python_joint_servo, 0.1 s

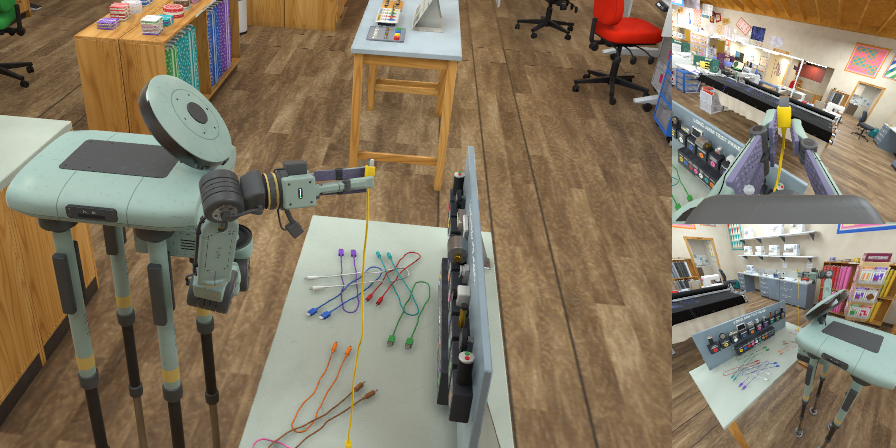R joints 81 113 -13 44 113 -87 -41, 589 -371 683, 91 41 0, 39 -87 29, 16. Torso joints 576. Base. Camera 672 -1475 1259, -10 85 -52, 99 13 3
arm.servo_j([1.409, 1.981, -0.235, 0.773, 1.979, -1.512, -0.723])
arm.gripper.move(0.016)
torso.move(0.576)
base.move(0.000, 0.000, 0.000)

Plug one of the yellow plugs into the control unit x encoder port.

arm.gripper.move(0.000)
